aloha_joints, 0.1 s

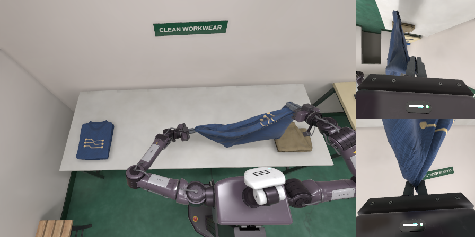R joints 142 87 -95 126 -69 7 127, 495 -279 697, 82 31 -48, -27 95 14, 8. L joints 82 77 -111 103 -8 39 60, 500 191 362, 28 -89 -36, 95 30 0, 4. Torso joints 932. Base. Camera 13 266 1554, 44 4 -90, -1 -100 -4
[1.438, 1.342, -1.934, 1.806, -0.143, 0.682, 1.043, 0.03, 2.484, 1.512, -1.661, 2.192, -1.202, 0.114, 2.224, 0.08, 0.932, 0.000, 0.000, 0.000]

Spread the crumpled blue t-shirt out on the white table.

[1.499, 1.415, -1.897, 1.850, -0.241, 0.680, 1.055, 0.01, 2.448, 1.561, -1.674, 2.219, -1.173, 0.101, 2.206, 0.05, 0.932, 0.000, 0.000, 0.000]
